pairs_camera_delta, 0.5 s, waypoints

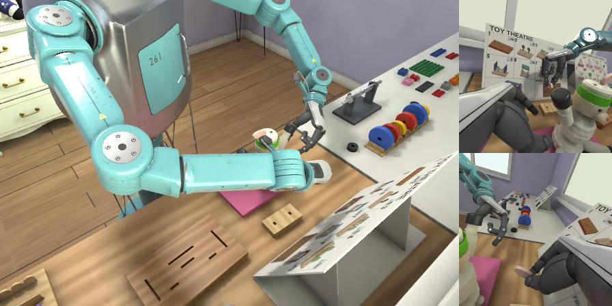R 183 71 785, -7 38 92, 97 -21 16, 0, tips 15 39 124, 16 55 126, 7 45 63. L 185 -25 911, -68 73 7, -55 -57 62, 27, tips 15 -18 124, 15 -76 125, 7 -43 74. Base. Camera 1460, -2 -73 -68

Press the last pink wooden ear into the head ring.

R: position x=+40 y=-104 z=-54 rotation rx=+1.8 ry=+24.8 rz=+23.3 thumb thumb_x=+2 thumb_y=+14 thumb_z=-5 index index_x=+2 index_y=-14 index_z=-5 middle middle_x=+0 middle_y=+0 middle_z=+0 | L: position x=+0 y=+0 z=+0 grip=-1 thumb thumb_x=+0 thumb_y=+0 thumb_z=+0 middle middle_x=+0 middle_y=+0 middle_z=+0
